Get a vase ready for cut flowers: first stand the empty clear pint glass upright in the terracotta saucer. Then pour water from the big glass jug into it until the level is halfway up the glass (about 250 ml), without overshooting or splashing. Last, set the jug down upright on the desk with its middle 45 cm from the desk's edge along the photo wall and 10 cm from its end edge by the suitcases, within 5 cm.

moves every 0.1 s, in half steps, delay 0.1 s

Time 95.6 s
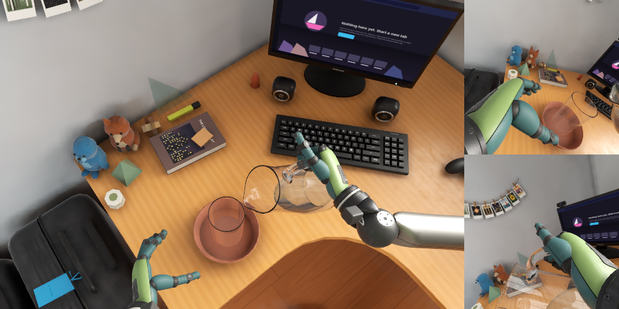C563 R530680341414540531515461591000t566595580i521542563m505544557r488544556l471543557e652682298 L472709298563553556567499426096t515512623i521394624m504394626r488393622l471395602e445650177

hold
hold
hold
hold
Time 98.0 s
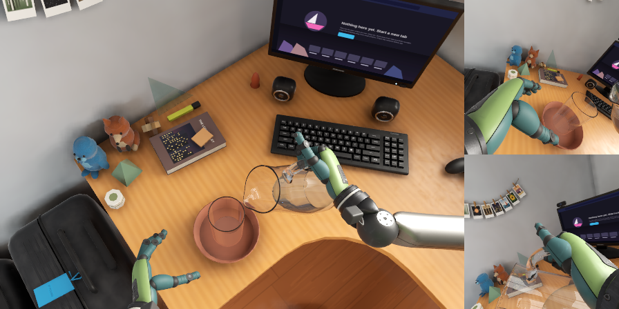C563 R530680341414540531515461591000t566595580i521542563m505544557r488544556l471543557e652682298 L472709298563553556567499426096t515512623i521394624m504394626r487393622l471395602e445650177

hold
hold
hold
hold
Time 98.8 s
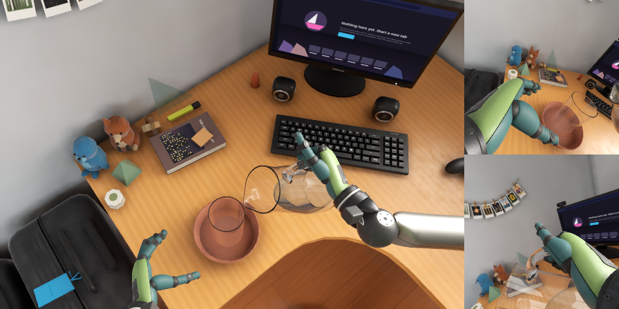C563 R530680341414540531515461591000t566595580i521542563m505544557r488544556l471543557e652682298 L472709298563553556567499426096t515512623i521394624m504394626r487393622l471395602e445650177

hold
hold
hold
hold
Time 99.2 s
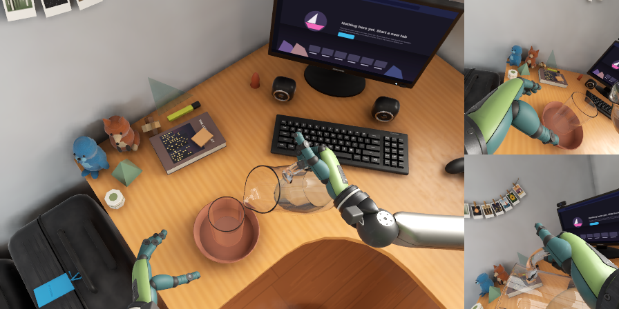C563 R530680341414540531515461591000t566595580i521542563m505544557r488544556l471543557e652682298 L472709298563553556567499426096t515512623i521394624m504394626r487393622l471395602e445650177

hold
hold
hold
hold
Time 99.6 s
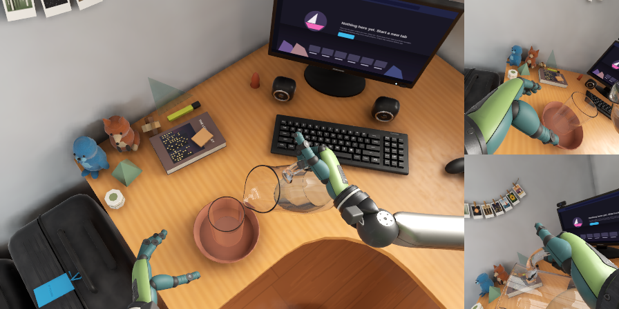C563 R530680341414540531515461591000t566595580i521542563m505544557r488544556l471543557e652682298 L472709298563553556567499426096t515512623i521394624m504394626r487393622l471395602e445650177

hold
hold
hold
hold
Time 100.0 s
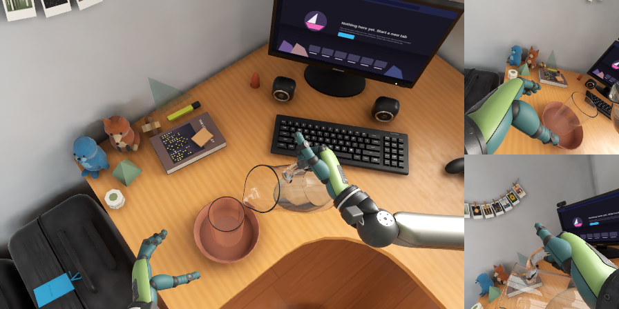C563 R530680341414540531515461591000t566595580i521542563m505544557r488544556l471543557e652682298 L472709298563553556567499426096t515512623i521394624m504394626r487393622l471395602e445650177

hold
hold
hold
hold
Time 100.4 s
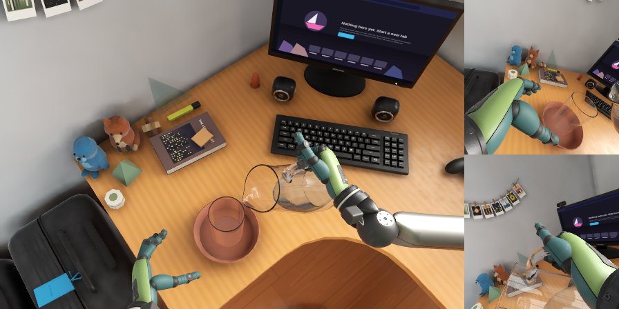C563 R530680341414540531515461591000t566595580i521542563m505544557r488544556l471543557e652682298 L472709298563553556567499426096t515512623i521394624m504394626r487393622l471395602e445650177

hold
hold
hold
hold
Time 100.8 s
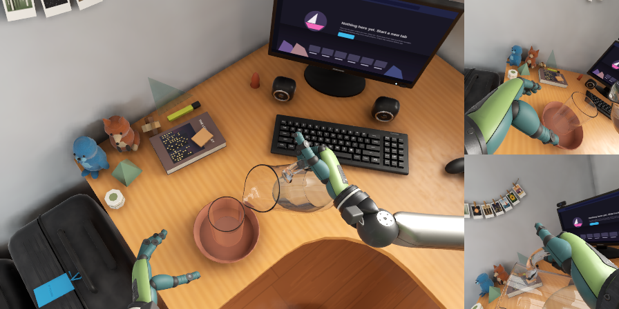C563 R530680341414540531515461591000t566595580i521542563m505544557r488544556l471543557e652682298 L472709298563553556567499426096t515512623i521394624m504394626r487393622l471395602e445650177

hold
hold
hold
hold
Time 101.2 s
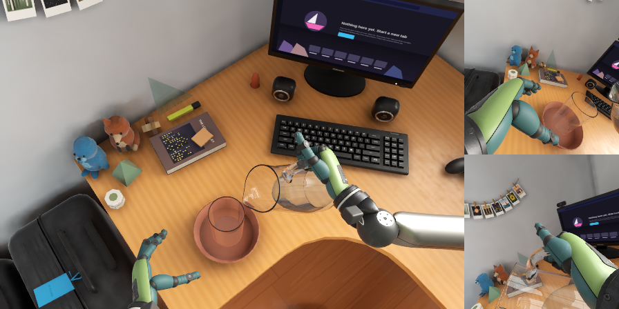C563 R530680341414540531515461591000t566595580i521542563m505544557r488544556l471543557e652682298 L472709298563553556567499426096t515512623i521394624m504394626r487393622l471395602e445650177

hold
hold
hold
hold
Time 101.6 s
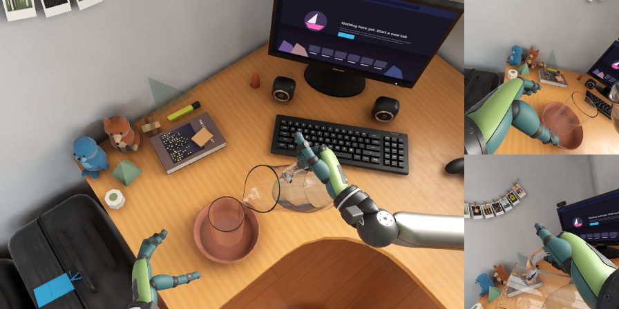C563 R530680341414540531515461591000t566595580i521542563m505544557r488544556l471543557e652682298 L472709298563553556567499426096t515512623i521394624m504394626r487393622l471395602e445650177

hold
hold
hold
hold
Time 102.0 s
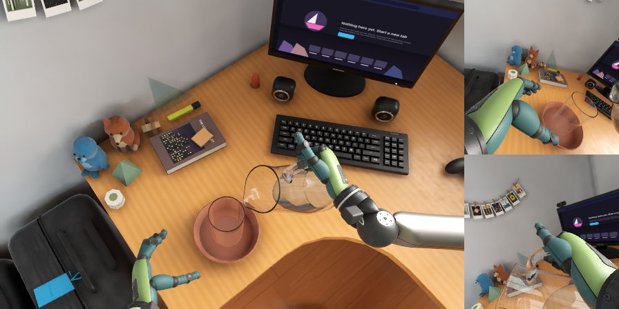C563 R530680341414540531515461591000t566595580i521542563m505544557r488544556l471543557e652682298 L472709298563553556567499426096t515512623i521394624m504394626r487393622l471395602e445650177

hold
hold
hold
R499492497498506488500
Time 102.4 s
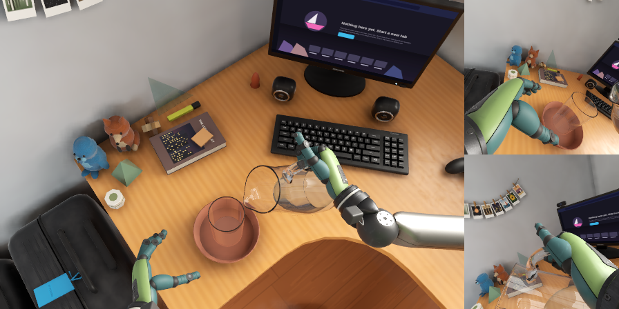C563 R530680341414540531515461591000t566595580i521542563m505544557r488544556l471543557e652682298 L472709298563553556567499426096t515512623i521394624m504394626r487393622l471395602e445650177

R496488494499510482500
R484490491502506475500
R474496489506502470500
R468498488507500468500
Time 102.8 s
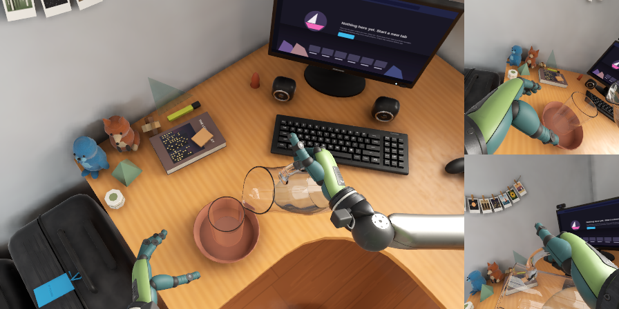C563 R527680340422550537513456589000t566595580i521542563m505544557r488544556l471543557e646681301 L472709298563553556567499426096t515512623i521394624m504394626r487393622l471395602e445650177

R468498488504500469500
R476494490505500474500
R482488490504500476500
R489486495502500479500
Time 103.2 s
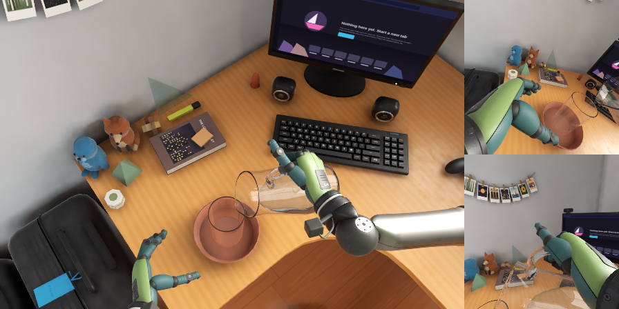C563 R522680338431560540505449586000t566595579i521543563m505544557r488544556l471543557e638679306 L472709298563553556567499426096t515512623i521394624m504394626r488393622l471395602e445650177

R491486496502500481500
R493486497501500483500
R493488495500500485500
R495490496501500487500
